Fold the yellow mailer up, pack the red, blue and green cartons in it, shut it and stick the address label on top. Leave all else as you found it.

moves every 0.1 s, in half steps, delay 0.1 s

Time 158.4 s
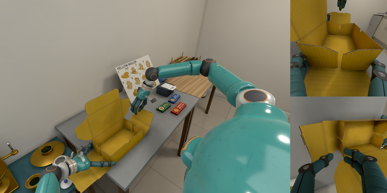C532 R496628424465592484442466426026t500478645i512521646m488521647e593571439 L451660372560538571577498436127t500587639i512417641m488419643e453614270

R549496542465494513500i500501500 Lm500502501
R551506542467494513500e556518499
R552512545467494515500t500499500i500501500m500501500e546522498
R548518544467494515500e534530497
R549526542467494515500
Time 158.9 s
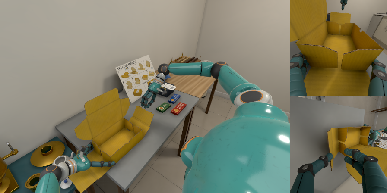C532 R509628435455577454452436440029t500477645i512522647m488522647e607577439 L451660372560538571577498436127t500587639i512416641m488419643e453614270

R536538529468494517500
R519556512470496520500
R501574494472498520500
R484580479474498520500e477594484
R469572459481500514500e476594478
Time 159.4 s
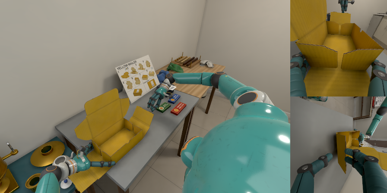C532 R514641438446552434468415459030t500476645i512523647m488523647e605596436 L451660372560538571577498436127t500587639i512416641m488419643e453614270

R458552446487500509500
R453518444
R453492444
R452472446502502500500
R453470444504502496500t500499500m500501500e489482507
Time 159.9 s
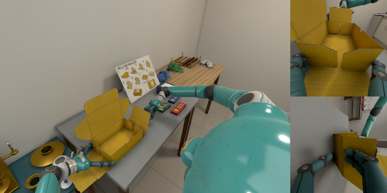C532 R503648424444543429473410467030t500476645i512523647m488522647e601605434 L451660372560538571577498436127t500587639i512416641m488419643e453614270

R454478446506500495500i500501500e481478508
R458488448508500495500t500498500i500502500m500503500
R467500459509500493500i500503500
R478506472511500491500m500504500
R484510481519500486500
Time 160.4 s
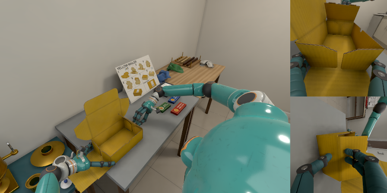C532 R493644412446551433468414461032t500474645i512524646m488523646e596600435 L450660371560538571577498436127t500587639i512416641m488419643e453614270

R489510487526500480500m500504501
R493508491530502478500
R495510492532504481500t500501500m500501500
R495510492532506481500t500505499i500496499m500496499
R495510492534506481500e469450505
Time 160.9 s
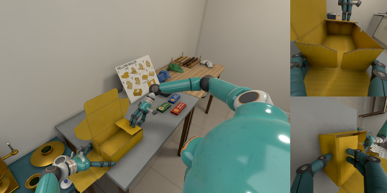C532 R491646409455574450454433442035t500475645i512527646m488527646e590589437 L450660371560538571577498436127t500587639i512416641m488419643e453614270

R495510490534506483500e466452501
R495512490533504485500i500497500
R495512490533504485500t500501500i500499500m500499500
R495514490535504485500t500499500i500501500m500501500
R495516490535504485500t500499500
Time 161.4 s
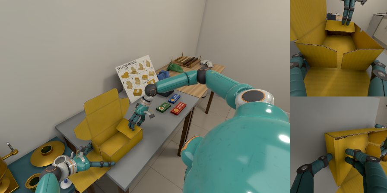C532 R490649408465591479443461428030t500476645i512525645m488523646e581579437 L450660371560538571577498436127t500587639i512416641m488418643e453614270

R495516490535504487500t500498501i500502501m500502501
R497514492537504489500t500503500i500499501m500499501
R499516494537502489500t500507499i500497500m500497500
R500516496537502491500i500495499m500496499
R500516496537500493500t500508498m500496499
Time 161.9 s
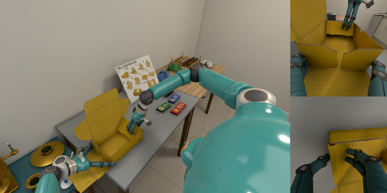C532 R489652407474596512438493422033t500474645i512526646m488523646e568576432 L450660371560538571577498436127t500587639i512416641m488418643e453614270

R500518496537500495500t500508498i500495500m500496499
R502518498537498495500t500509498i500496500m500496499
R502514498524498498500t500510497i500495499m500496499e469500485
R504506500508500503500t500511497i500495499m500496499
R504504502497500506500t500511497i500495499m500496499
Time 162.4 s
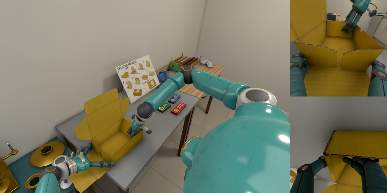C532 R490654407476589538438516423025t500477644i512522645m488517645e560576429 L450660371560538571577498436127t500587639i512416641m488418643e453614270

R502502502496500506500t500511497i500494499
R502502500496500504500t500511497i500492499m500496499
R502502500494500503500t500512496i500491498m500495499
R502502500496500504500t500512496i500491498m500494499
Rt500513495i500491497m500494498
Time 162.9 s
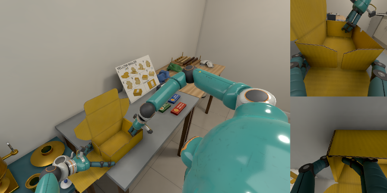C532 R491654408471590534437509423018t500481644i512519645m488514644e563576430 L450660371560538571577498436127t500587639i512416641m488418643e453614270

Rt500514495i500491497m500493498
Rt500515495i500490497m500493498
Rt500516494m500492497
Rt500517494i500489497m500491497
Rt500517493i500488496
Rt500518492i500487495m500490496
Rt500519492
Ri500486495m500489496
Rt500520491m500488495
R500502500492500505500
R502502502483500513500t500522490i500485494m500487495
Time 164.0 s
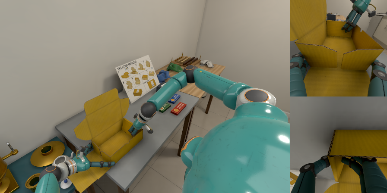C532 R491654408470589533437508423016t500482644i512518645m488513645e565577431 L450660371560538571577498436127t500587639i512416641m488418643e453614270

R504502504478500518500
R504502504474500520500t500522490i500484494m500486494
R504500502474502522500t500522490m500484493
R504500502474502522500t500521490m500482492
R504502504474500522500t500521489i500485493m500481491
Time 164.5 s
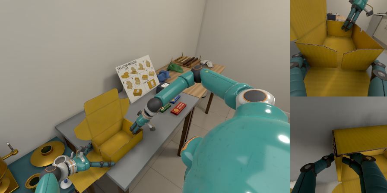C532 R492654409455588515437481424012t500486643i512515645m488514645e580579437 L450660371560538571577498436127t500587639i512416641m488418643e453614270

R504502504472500522500
R504500502474500522500t500521490i500489496m500480490
R504500504476500520500m500478489
R502500502489500509500t500521490i500487495m500477488
R498498500506500495500t500521489i500486493m500475486
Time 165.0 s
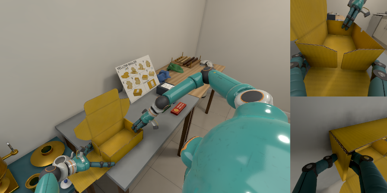C532 R493654410441580497443455431004t500490642i512510644m488513646e592582438 L450660371560538570577498436127t500587639i512416641m488419643e453614270

R494498497517500485500
R494500496522502482500e450486494
R494500496524502480500
R494500496524500480500
R496500496524500478500
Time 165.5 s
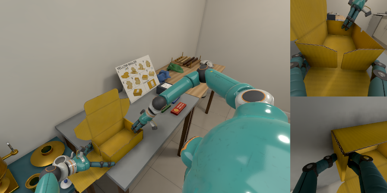C532 R492654409453587512438477425004t500490642i512509644m488511645e580578437 L450660371560538570577498436127t500587639i512416641m488418643e453614270

R496500498526500478500
R496500498526500480500
R496500498524500482500
R498500498517502485500t500523487i500488495m500480489
hold
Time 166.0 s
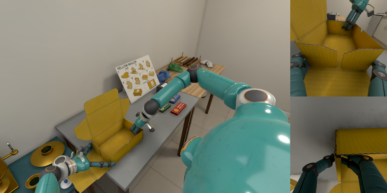C532 R492654409469590531437505423003t500488643i512509643m488508643e566577432 L450660371560538571577498436127t500587639i512416641m488418643e453614270

R500500500502500498500
hold
Rm500483491
Rt500518491i500493498m500487494
Rt500513494i500497499m500490495
Rt500510496i500499501m500493497
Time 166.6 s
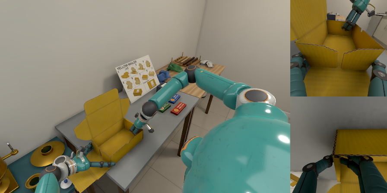C532 R492654409470590533436507423004t500488644i512510643m488509643e566577432 L450660371560538571577498436127t500587639i512416641m488419643e453614270

Rt500508497i500501501m500494497
R498502500506500495500t500506497i500502501
R498502498513500489500t500505498m500495498
R496502496517502485500t500507498i500499500m500493498
R496504496519502484500t500506498i500497499m500495498
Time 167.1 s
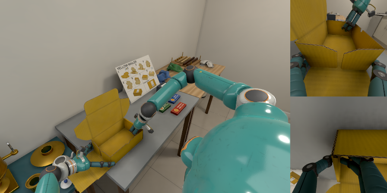C532 R492654409475589538437515424006t500487644i512512645m488509643e560577429 L451660371560538571577498436127t500587639i512416641m488419643e453614270

R498504498513500489500m500496499
R500502500502500496500
R500502500496500502500i500499500m500498500
R500502500494500505500t500506498
R500502500494500505500t500503499m500499500
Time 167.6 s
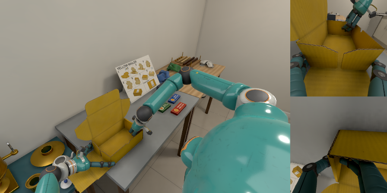C532 R492654409479588543437522425006t500486645i512511645m488508644e558577428 L451660371560538571577498436127t500587639i512416641m488419643e453614270

R500502500494500505500t500499500i500500499m500500499
R500502502494500505500t500498500i500502500m500501500
R502502502494500503500t500501500i500501500m500500499
R502502502496500504500t500500499i500502500m500501500
R502502502496502506500i500502500m500502500
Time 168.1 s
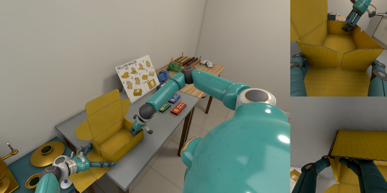C532 R492654409475589538437515424009t500484645i512512644m488509643e562577430 L451660371560538571577498436127t500587639i512417642m488419643e453614270

R500500502494502505500t500492500i500508501m500511502
R500500502494500505500t500490500i500508501m500511502
Rt500493501i500508502m500510502
hold
R500500500m500504501
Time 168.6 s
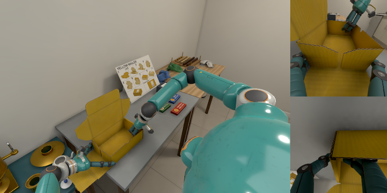C532 R492654409472589535436509424028t500475645i512521646m488520646e564578431 L451660372560538571577498436127t500587639i512417642m488419643e453614270

Rt500501500
Ri500501500
R500500500
hold
R502498498
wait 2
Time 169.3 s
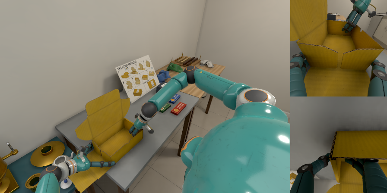C532 R492654409472589535436509424030t500476645i512523647m488523646e565577431 L451660372560538571577498436127t500587639i512416641m488419642e453614270

hold
Lt500497502i500502501m500502501
Lt500499500i500501500m500501500
Lt500501499i500499499m500499499
Lt500502498i500497498m500497498
Lt500503497i500496497m500496497
Lt500505496i500495496m500493495
Li500495496m500493495
Lt500502498
Lt500499500
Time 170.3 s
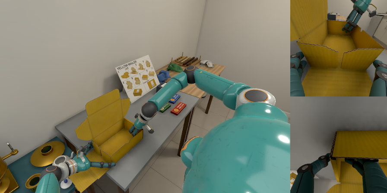C532 R492654409472589535436509424030t500476645i512523647m488523646e565577431 L451660372559538571577498436127t500592634i512411637m488411637e453614270

hold
L500500498t500502499i500497498m500497498
L501494492494500501500i500498498
R500494500498500500500t500499500i500501500m500501500 L501490484488500505500t500501499i500499499m500499499
R500476500496500504500e510480505 L504484474487500507500
R500454502494498505500t500498500i500502500m500502500 L509482469487500507500t500498501m500499499
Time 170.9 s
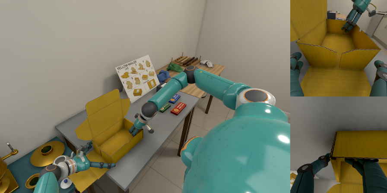C532 R492653408472590534436508424030t500476645i512523647m488523646e566576432 L451659369558543569577496437127t500593633i512408635m488408635e451610265

R498434504492498505500 L509484469489500507500t500494504i500504502m500502501
R490430499488500501500t500496500i500504500m500504500 L507484470491502509500t500496503i500505504m500505503
R469454485483500490500t500497500i500503500 L507486470493504509500t500497503m500505504
R450482472480500480500t500495500i500505500m500505500 L502484472497506510500t500497502i500503503m500504503
R443500465478500476500 L498484474503508512500t500496503i500505503m500504503
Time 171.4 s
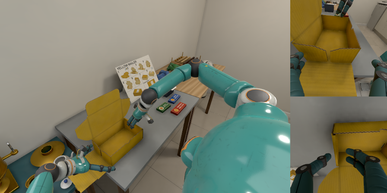C532 R488639406473594523436500423038t500472645i512527647m488527646e563569431 L453654361555553564577497436127t500589637i512412638m488412637e448602256

R445514467480500476500t500496500i500504500m500504500 L494480477509514517500t500495503i500505503m500505503
R454540474482500476500 L490480479512518519500i500505503m500504503
R465562483482500478500t500497500i500503500m500503500 L483480483516522519500t500497503i500504503m500504503
R479578492485500483500e459548466 L481482484518524522500t500497502m500504503
R488580499491500487500t500499500e468546471 L483482485518524522500t500496503i500504503m500505503
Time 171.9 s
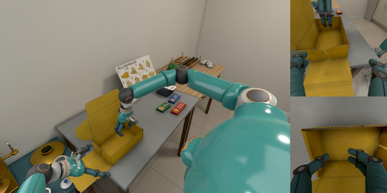C532 R476649399495600504437500423048t500467645i512532647m488532646e547578420 L450649355556556561565517426127t500583641i512418642m488417642e448600253

R494566501495500492500e482538478 L483482485518524522500t500495503i500505503m500505503
R498550500 L483484485518524520500t500494503m500504502
R498536500 L481480486518524522500t500500499i500502501m500501501
R500530500500500500500 L483484487518522522500t500497501i500505502m500505502
R504526502 L483484487518522522500t500498501i500505502
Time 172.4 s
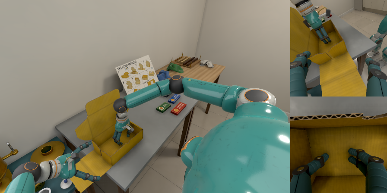C532 R475662398500600501437500423048t500466645i512531646m488531646e544585416 L446644351557558558541542419127t500578644i512423645m488422645e448598252

Rm500502501 L481488486516524521500t500497502m500505502
L479488490516522523500t500496501i500505501m500505501e496486500
Ri500503502m500503502 L481488490516522523500t500496500i500505500m500506500e496484498
L481486490516522525500t500496500i500505500m500505500
Rt500501501m500504502 L483490490514522525500t500495500i500504500m500504500
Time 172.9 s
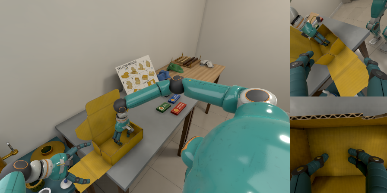C532 R475662398500600500437500423048t500466645i512531646m488531646e544585416 L441641346556561555512560421124t500572645i512431647m488432647e447596251

Ri500504502 L483490490514522527500t500495500i500504500m500504500
L483490490514520527500t500496500i500504500m500505500
Ri500504502m500505502 L481492490514520527500t500497500i500504500m500504500
Ri500505502 L483496492512520525500t500497500i500504500m500504500
L483498492512520525500t500497500i500504500m500504500
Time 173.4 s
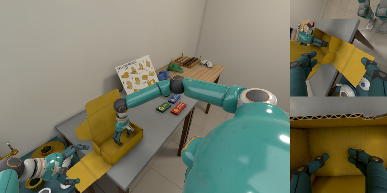C532 R475662398500600500437500423048t500466645i512531646m488531646e544585416 L437639343550568553480569430111t500566646i512438647m488438647e447594249

Rm500505502 L483500492512518525500t500497500i500504500m500504500
Ri500505502m500506502 L483508490512516523500t500496500i500504500m500504500
L483518488510514519500t500491500i500504500m500504500
Ri500506502 L485532489507510513500t500496500i500504500m500504500
L485546489503506506500t500497500i500504500m500505500
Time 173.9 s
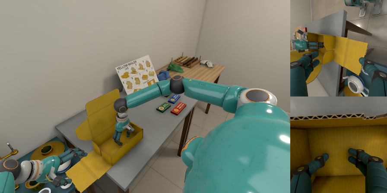C532 R475661398499600500437500423048t500467646i512532646m488532647e545585417 L433641340544572553456569443097t500558646i512444647m488444647e448595247

L487554491t500499500i500504500m500505500e504518500
Rm500507502 L489548493502500500500t500497500i500504500m500503500
Ri500506502 L494526497t500497500
Rt500499501 Lt500496500
Ri500507502 L496502502t500493500i500506500m500507500
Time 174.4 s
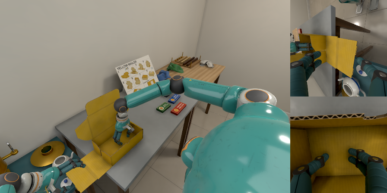C532 R475661398499600500437500423048t500467646i512532647m488532647e545585417 L431651338544572554454569445089t500554646i512449647m488448647e449598247

Rm500507501 L496502502t500501500i500500499m500501500
Rm500507501 L498508502t500499500i500501500m500501500
Rt500498500 L498526502t500494500i500504500m500504500
L499544506t500496500i500503500m500502500
L509544515t500496500i500504500m500504500
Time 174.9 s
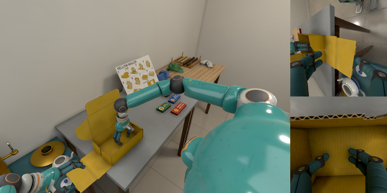C532 R475661398500600500437500423048t500467646i512532647m488532647e545585417 L431655338544572554454569445079t500549646i512453647m488453647e450601248

Rm500508501 L516530525t500502500i500501500m500501500
L522504528t500498500i500502500m500502500
L522480526t500494500i500506500m500506500
Rt500498501i500508502 L515458517t500481498i500515499m500514499
L509446513500500498500t500480498i500515499m500515499e493470493
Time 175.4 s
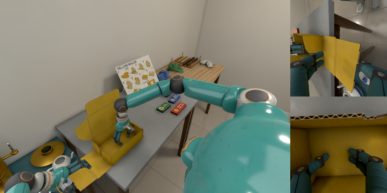C532 R475661398499600500437499423049t500467645i512532647m488533647e545585417 L436656344543572554453569445071t500545646i512458647m488458647e449602250

Rt500497501 L509438511502500496500t500477495i500518497m500517497e493468493
Ri500508501 L513434515504500496500t500504501i500497501m500498501e493472493
L518434522504500494500t500511502m500493501
L524436528504500494500t500511503i500494502m500494502
Rm500506501 L531440535507500493500t500504501i500499500m500499500
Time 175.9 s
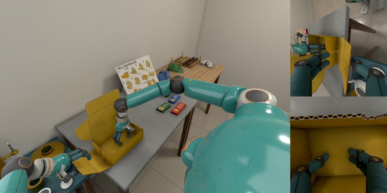C532 R475662398500600500437500423049t500467645i512532646m488534646e545585417 L440639348546569556456572446055t500538646i512466647m488466647e447595249

L536446543509500493500
Ri500509502 L542456552511500491500t500488498i500508499m500508499
Rm500505502 L549464558511500491500t500478495i500514497m500514497
Rt500496501 L549476560509500493500t500479495i500514497m500514497e497504534
L545488560506500495500t500488497i500509498m500509498e497504538
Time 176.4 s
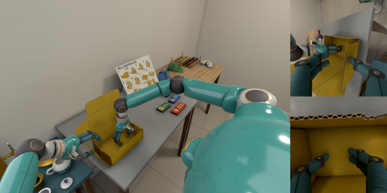C532 R475662398500600500437500423049t500467645i512532646m488534646e545585417 L452626361550561561461579453034t500526644i512475645m488475645e446595255

L542502554t500507503i500495502m500495502
Rt500496500m500505501 L534516545i500493503m500494503
Rm500504501 L529520539t500511504i500494502m500494502
L518522526500500498500i500499501m500499501
Ri500510502 L492514497502500496500t500505502
